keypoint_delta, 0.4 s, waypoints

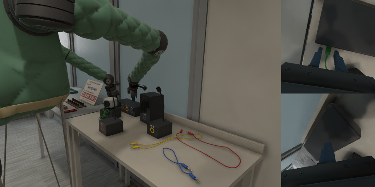R -55 420 1506, -4 87 50, 9 50 -86, 0. L -198 471 1586, 23 95 19, 66 0 -75, 34. Base. Camera 539, 0 24 97, 100 0 0

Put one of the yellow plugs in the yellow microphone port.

R462470456566501489544512463 L532410517496501504501501497 B500500500
